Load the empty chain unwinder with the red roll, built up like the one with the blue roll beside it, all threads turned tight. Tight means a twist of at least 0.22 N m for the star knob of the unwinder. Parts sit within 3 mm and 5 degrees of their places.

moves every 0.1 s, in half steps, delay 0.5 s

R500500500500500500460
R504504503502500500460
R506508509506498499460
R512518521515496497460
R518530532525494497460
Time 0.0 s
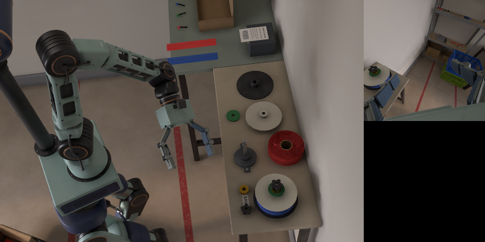C554 R470806431529550418426458448138e395709457

R524536542531492498460
R529540549535492497469
R530540555536492495500
R529536557536490495500
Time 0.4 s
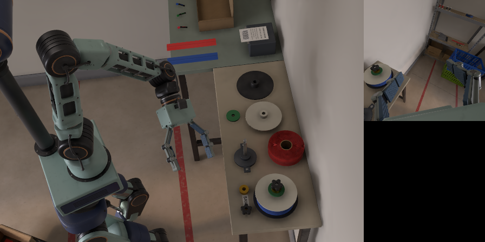C554 R471808432530553421426460445114e396709457

R531534559536490495500
R531534559536492495500
R532536564538492493500
R534534566538490493500
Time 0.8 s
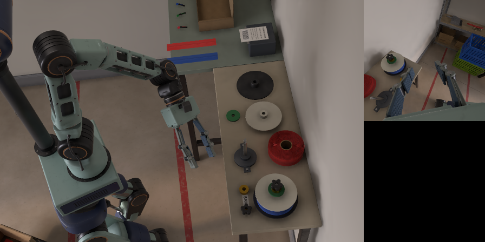C554 R478817443537570439429479433061e394709456

R533534568538490495500
R535534568536492495500
R535534570536492495500
R534536574536492495500
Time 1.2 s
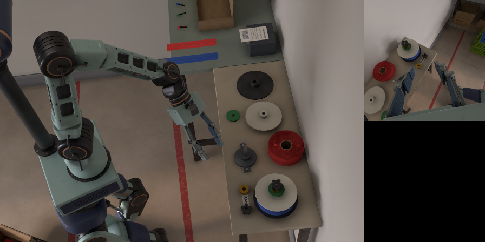C554 R484823455542581459433497426061e394709456

R535538579537490497500
R534538584537490499500
R535540589535490499500
R534544593529488498500
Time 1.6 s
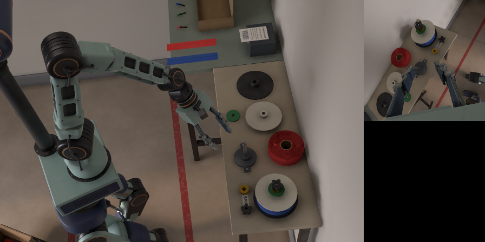C554 R491831469548587484438521425061e398710455

R532550594521484498500
R530550592513480498500
R531552590503478495500
R531552588494474491500
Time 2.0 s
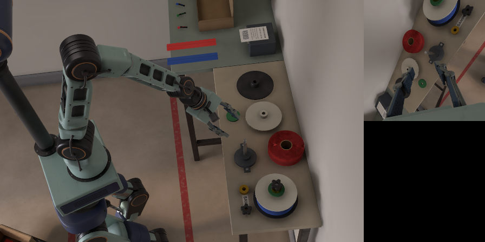C554 R500840489549586514444544430061e413714455

R528548585486472487500
R524540572483472482500
R521532566484472480500
R518524561484472480500
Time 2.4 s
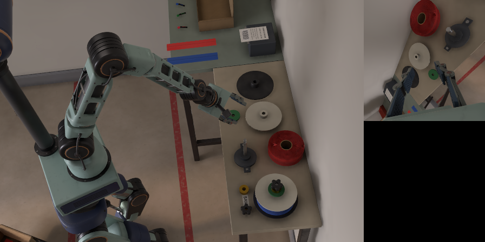C554 R508851509548583530454552428061e427722467

R516522552484474480500
R512518549484474480500
R511516547484472478500
R512512543484474478500
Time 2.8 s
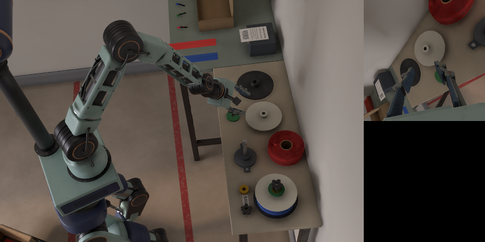C554 R513860524550581531474548417061e430730483

R510510543484474478500
R508506542484474478500
R507504538484474478500
R507502538484474478500
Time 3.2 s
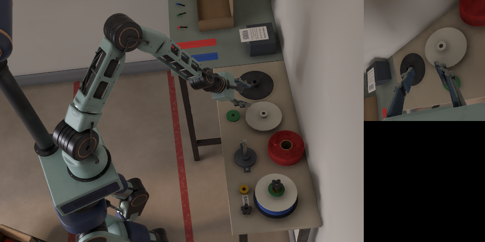C554 R516864537555577533501538408061e426741505

R505500538484474478500
R503500535486476479500
R504502531486476479500
R505504526487478481500
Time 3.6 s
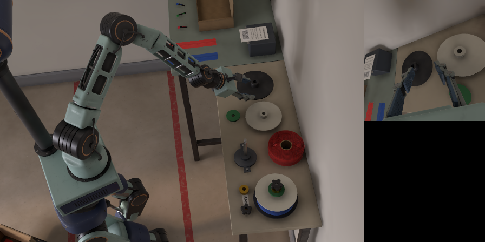C554 R518866546560572535525525406061e419749517

R509512524491484486500
R513522527494490491500
R514526523
R511524515
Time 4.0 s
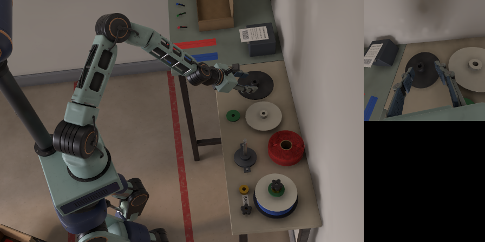C554 R519866554564567539545508411061e412758526

R507514506
R502506500
hold
hold
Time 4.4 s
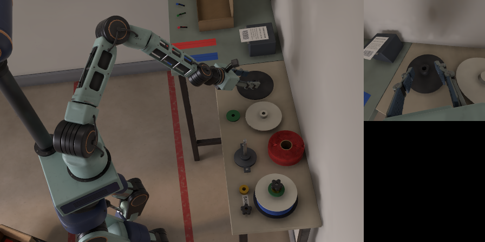C554 R522870559565564541553500415061e411766531

R500502500
R504510503
R507518506
R509522508
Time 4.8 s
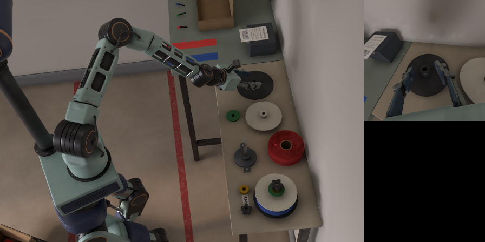C554 R522872560565564541553500415061e412768531

R511524508
R509518506
R505512503
hold
hold
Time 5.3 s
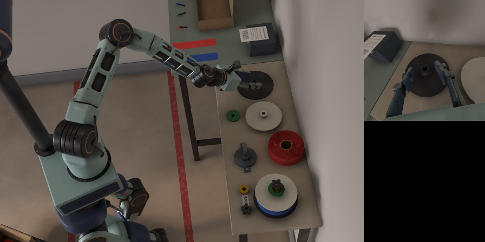C554 R523875561565564541553500415061e413771532

R500500502500498498460
R500500500500498498460
R500500500500500500460
R500500500500500500460
